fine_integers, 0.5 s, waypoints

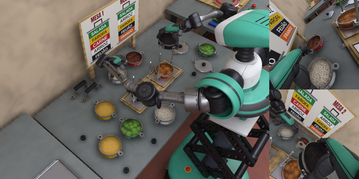R 462 -38 265, 9 2 -100, 100 2 9, 96, tips 16 -10 123, 21 112 120, 4 109 125, -13 107 121, -28 105 102. L 662 161 67, 2 -9 -100, -26 96 -9, 96, tips 15 31 112, 21 -124 112, 4 -125 113, -12 -125 110, -29 -121 89. Base. Camera -116 944 1201, 41 -50 -76, -77 -64 0
46201,-3842,26511,21662,22022,1254,9600,1583,-1027,12252,2116,11241,11983,447,10924,12511,-1268,10731,12135,-2774,10455,10208,66221,16061,6725,-4133,30980,-1414,9600,1504,3057,11170,2124,-12351,11191,361,-12453,11324,-1245,-12468,10993,-2920,-12056,8878,0,0,0

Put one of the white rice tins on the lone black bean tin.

46073,-3689,25511,21653,22020,1255,9160,1210,-257,12406,2064,10398,12285,602,9696,12645,-1201,10139,12277,-2726,10492,10189,66221,16061,5525,-4133,30979,-1416,9600,1458,3067,11155,2128,-12395,11147,360,-12505,11293,-1250,-12476,10987,-2936,-12067,8870,-17,46,2
